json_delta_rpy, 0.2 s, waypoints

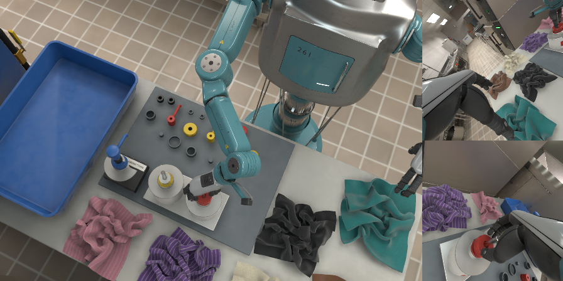R 621 -144 1073, -1 0 -100, 54 -84 0, 32, tips 16 24 124, 24 71 125, 6 71 125. L 381 319 1244, 0 0 -100, -100 0 0, 96, tips 15 12 123, 21 -106 124, 4 -106 125. Base. Camera 868 -6 2198, -34 -16 -93, -43 90 0

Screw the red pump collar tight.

{"right": {"position": {"x": 0.3, "y": -1.3, "z": -0.7}, "rotation": {"roll": 0.3, "pitch": 0.1, "yaw": 24.0}, "grip": 0.34, "thumb": {"thumb_x": -0.1, "thumb_y": -1.6, "thumb_z": 0.0}, "index": {"index_x": 0.0, "index_y": -0.4, "index_z": -0.1}, "middle": {"middle_x": 0.0, "middle_y": -0.5, "middle_z": 0.0}}, "left": {"position": {"x": -0.4, "y": -0.9, "z": -0.1}, "rotation": {"roll": 0.1, "pitch": 0.0, "yaw": 0.0}}}
